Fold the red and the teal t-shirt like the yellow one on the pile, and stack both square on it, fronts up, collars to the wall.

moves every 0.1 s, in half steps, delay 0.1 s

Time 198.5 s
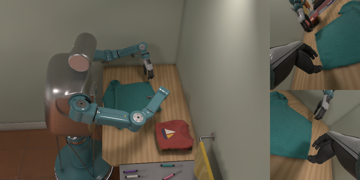C545 R546842568500600500513500599036t515521624i521572626m504573625e506790485 L529842634500600500449500586036t515479624i521427625m504427625e452814654

hold
hold
R498506499500498500500 L499506502500502500500
R499514497 L499512502500506500500
R499520497500496500500 L496516502500508500500
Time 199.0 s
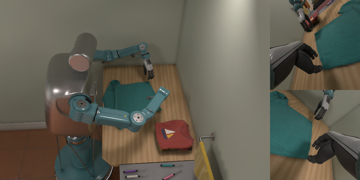C545 R546843568500600500512500599036t515521624i521572626m504573625e506791485 L529843635500600500451500587036t515479624i521427625m504427625e452814654

R499522497500494500500 L495518501500508500500
R498524499500494500500 L496522502500510500500
R499526497500496500500 L497526501498510499500
R501528498 L497526501498508499500
R500526500500498500500 L497528501500506500500
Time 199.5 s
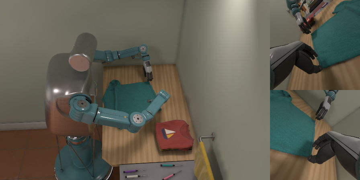C545 R546850567500600500508500600036t515521624i521572626m504573625e505794486 L528849635500600500458500591036t515479624i521427625m504427625e452816653

R499526502 L500526500
R499524502 L498526499
R501520498 L498524499
R501516498 L500522500
R500510500 L500514500
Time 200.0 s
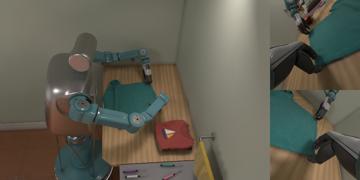C545 R546855567500600500507500600036t515521624i521572626m504573625e504797487 L527855635500600500459500591036t515479624i521427625m504427625e452817652

hold
hold
hold
R500502500
R500504500 L500502500
R500506500 L500504500
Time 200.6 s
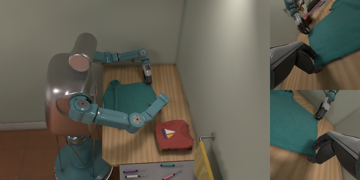C545 R546856567500600500507500600036t515521624i521572626m504573625e504798488 L527856635500600500459500591036t515479624i521427625m504427625e451817652

R500506500 L500506500
R500506500 L500506500
R500504500 L500506500
R500504500 L500506500
R500506500 L500506500
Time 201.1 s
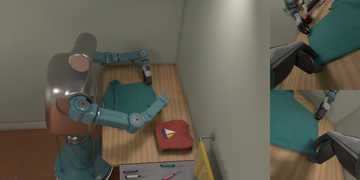C545 R546858567500600500507500600036t515521624i521572626m504573625e503798488 L527858635500600500459500591036t515479624i521427625m504427625e451818651

R500506500 L500506500
R500504500 L500506500
R500504500 L500506500
R500506500i500500499m500499500 L500506500
hold
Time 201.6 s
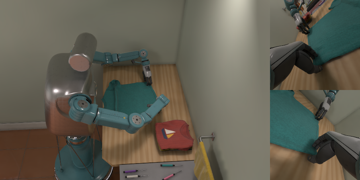C545 R546858567500600500507500600036t515521624i521572626m504573625e503799488 L527859635500600500459500591036t515479624i521428625m504428625e451818651

Lm501500501
hold
Ri500501500
hold
Rt500502500i500499501m500498500 Lt500498500i500502500m500502500
R500506500t500503500i500500501m500499500 L500506500t500495500i500503500
Rt500508499i500496500m500497500 Lt500498500i500502500
R501506503t500503500i500497500 L501506498t500498500
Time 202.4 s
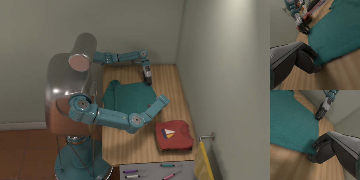C545 R546859567500600501507500600032t515524624i521571625m504571625e503799488 L528859635501600499459501591031t515476624i521429625m505429625e451818651

Rt500505499i500495499 Lt501492498i500506499m500503499
R501506503t501511497i499491498m500496499 L501506498t501485496i499510498m500505499
Rt501517495i499488497m500494498 L499506497t501483495i499512497m500506498
R500506500 L501506498t501487497m500505499
R500504500i500494499m500496500 L501504498i500506498m500504499
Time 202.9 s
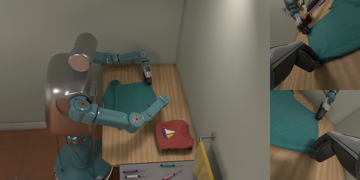C545 R546859568500600500507500600006t516540620i520559623m504564623e503799489 L528859634500600500459500591007t516460620i520440623m505436623e452818651

R501504503t500504499i500496499m500497500 L501504498i500505499m500503500
R501504503i500496499 L501504498t500496499i500505499m500503500
R501506503t500505499i500495499m500497500 L501504498m500503500
L501506498t500494498i500505499m500503500
R501506503t500506499i500495499m500498500 L502506497i500505499m500503500
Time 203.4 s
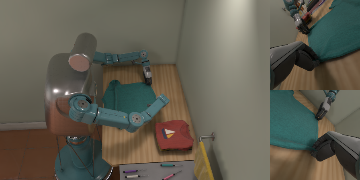C545 R546859569500600500507500600002t516542620i521557623m504560623e503799490 L528859633500600500459500591002t516459621i520443623m505440623e452818650

Rt500507498i500494498m500498500 Li500505499m500503500
R501506503m500498500 L501506498t501493498i500505499
R500506504t501508498m500497500 L501506498t501492498i500506499m500503500
Ri500493498 L501506498
Lt501491497i500507498m500503499
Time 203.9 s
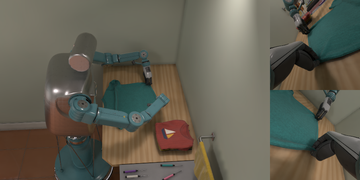C545 R546859570500600500507500600000t516542622i521557624m504557623e503799491 L528859633500600500459500591001t516459622i521444624m505442624e452818650

R500506500t501509497m500498500 Lt501490496m500504499
Ri499492498 L501506498
hold
R500504500m500497499
R500506500t501511496i500491497 Lt500489496i499507497
R500506500 L500504500
Rm500497499
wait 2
R500502496 L504500498500502500500
R501498491500502500500 L508496493
R502494488500504500500 L512492491500504500500
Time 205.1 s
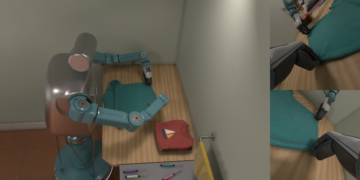C545 R546859569500600500507500600000t517541622i522556624m504556624e503799490 L529859632500600500460500592001t516459622i520443624m504443624e453818650

R503490486500504500500m501497499 L512490491500504500500i500508497
R506488485500504500500 L515488490500504500500
R506488485500504500500 L516488488500504500500
R506490485500504500500t500512496 L516490488500506500500
R507490483500504500500i499490497 L518490489500506500500
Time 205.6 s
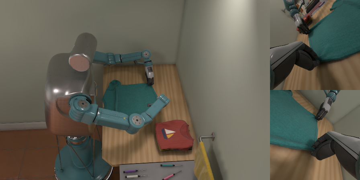C545 R547856565500600500511500599000t517541622i522557625m505556624e504798485 L532856630500600500463500593001t516459622i521443624m504443624e458816648

R507494483500504500500 L519494488
R510496483500506500500i499489496m500496499 L520498486500502500500
R511500481t500513495 L521500487
R511500481500504500500 L524500486
R514502480498504499500i499489496m500496498 L524500486
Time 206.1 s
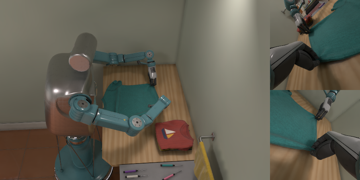C545 R549855561500600500515500599000t517541623i522556625m505556624e504798482 L538855626500600500466500594001t516459622i521443624m504443624e464813644

R516500479500504500500 L524500486
R516500479500504500500 L525500484
R516500479500504500500 L524500486
R517500482500504500500 L526500487
R518500485500504500500 L525502489
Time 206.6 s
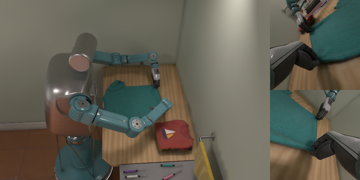C545 R554855556500600500519500598000t516541623i522556625m504555624e504797480 L544855623500600500466500594001t516459622i521443624m504443624e470810640

R519500488500504500500 L524502491
R518500489500504500500 L525500493501500498500
R517502491 L524500495502498497500
R518504492498502499500 L521502496501498494500
R517504494498502499500 L521504496501498494500
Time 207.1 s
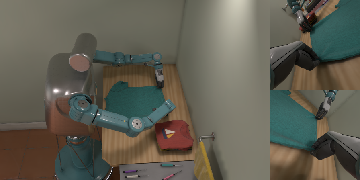C545 R558855553500600500522500598000t516541623i522556625m504555624e504797481 L550855621501600501465500594001t516459622i521443624m504443624e475806636

R516504496500504500500 L521506496500498496500
R516506496 L520506498500498496500
R516506496500502500500 L517506498500498496500
R514506499500502500500 L517504498500498496500
R514504499 L514504499502498497500
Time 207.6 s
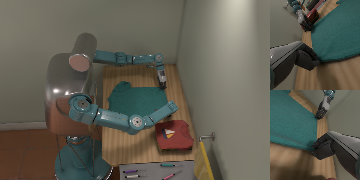C545 R562857552500600500524500597000t516541623i522556625m504555624e504797485 L555857620506600501464501593001t516459622i521443624m504443624e478803633

L509502501501498498500
hold
R500502500
hold
hold
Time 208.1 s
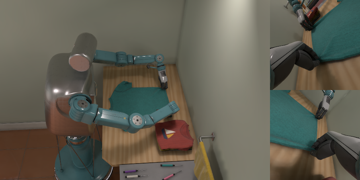C545 R564857551500600500524500597000t516541623i522556625m504555624e504797487 L557857620507600501463502593001t516459622i521443624m504443624e479802632

hold
Rt501512496i498490496
Rt500503499i499496498m500501500
Rt499494501i499503500m500504501
Rt499491501i500505500m500506501
Rt499490502i500506501
Rt500494501i500504500
Rt500498500i500501500
